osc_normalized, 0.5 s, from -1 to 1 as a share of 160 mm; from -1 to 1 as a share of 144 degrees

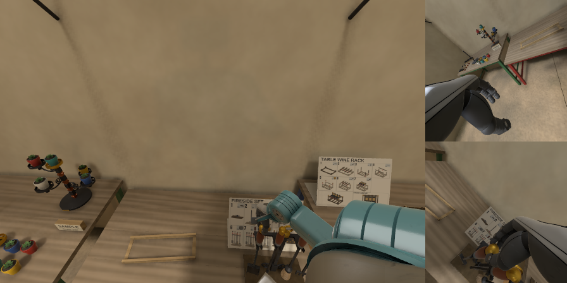R 247 -448 1076, -14 12 -98, 76 -62 -19, 19, tips 15 29 124, 22 64 125, 4 63 125. L 95 420 983, 0 0 -100, -100 0 0, 49, tips 15 -15 124, 21 -79 126, 4 -79 125. Base. Head -41 33. Camera 79 -58 1705, 64 -55 -54, -65 -76 0

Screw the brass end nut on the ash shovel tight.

[-0.009, -0.015, -0.002, -0.001, 0.001, -0.395, 0.92, 0.011, -0.004, -0.001, 0.000, 0.000, 0.000, 0.000, 0.000, 0.000, 0.000, 0.000, 0.000, 0.000, 0.000, 0.000, -0.03, 0.000, 0.000, 0.000, 0.000, 0.000, 0.000, 0.000, 0.000, 0.000, 0.000, 0.000, 0.000, 0.000, 0.000]
